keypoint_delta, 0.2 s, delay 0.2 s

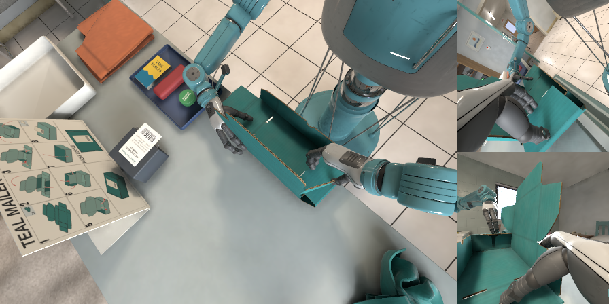R -51 634 253, 70 61 -37, -12 -41 -91, 96, tips 30 -13 122, 21 100 126, 4 106 125. L 145 574 124, -20 98 -8, 67 8 -74, 44, tips 16 -12 125, 20 -73 126, 4 -69 125. Base. Camera 1463, -15 94 30, 99 15 0

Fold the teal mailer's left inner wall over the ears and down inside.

R503512502495503491499499502t481495497i501498501m500500500 L488540510494497511534507466t499476497i501516497m500500500 B500500500
